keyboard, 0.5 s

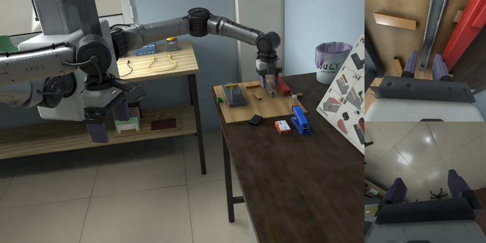R -215 395 782, 0 100 0, -33 0 -95, 94. L 287 627 1474, 0 100 0, 100 0 6, 36. Base. Camera 669, -6 46 89, 99 12 0

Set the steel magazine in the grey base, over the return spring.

L> f16
